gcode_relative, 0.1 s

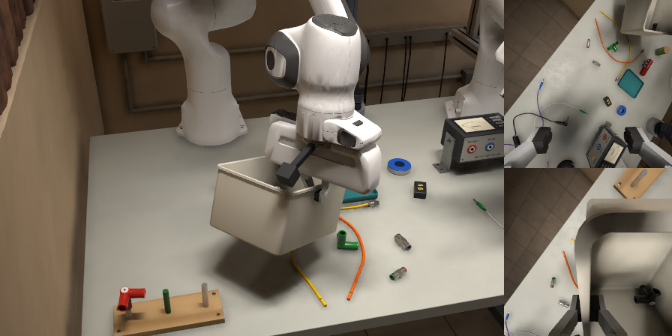R 609 -150 192, 14 -7 -99, -62 -78 -4, 3. L 520 221 300, 5 -43 -90, -64 -70 30, 80. Camera 1402 -259 759, -84 0 -55, 1 100 -1

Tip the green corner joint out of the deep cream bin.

T1 G91 G1 X-1.4 Y-2.1 Z-4.4 A1.6 B2.7 C2.4 S0.1
T2 G91 G1 X0.0 Y-0.1 Z0.0
